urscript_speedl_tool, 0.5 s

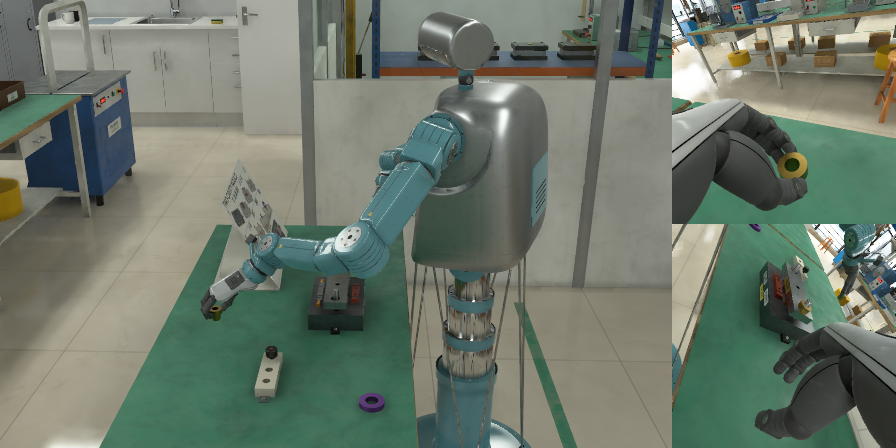R 118 880 2097, -1 100 -2, -55 -2 -83, 44, tips 15 17 125, 24 76 126, 7 77 126. L -304 894 1658, -34 87 36, 74 1 67, 25, tips 15 -27 124, 23 -68 125, 7 -67 125. Base. Camera 983, 0 38 93, 100 1 0

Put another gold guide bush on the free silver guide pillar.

speedl(in_tool([0.000, 0.000, 0.000, 0.00, 0.00, 0.00]), a=5) # right
rq_move(137) # right
set_thumb([0.000, 0.000, 0.000]) # right
set_index([0.000, 0.000, 0.000]) # right
set_middle([0.000, 0.000, 0.000]) # right
speedl(in_tool([-0.007, 0.097, -0.031, 0.00, 0.00, 0.00]), a=5) # left
rq_move(228) # left
set_thumb([0.000, 0.000, 0.000]) # left
set_index([0.000, 0.000, 0.000]) # left
set_middle([0.000, 0.000, 0.000]) # left
set_base([0.000, 0.000, 0.000])
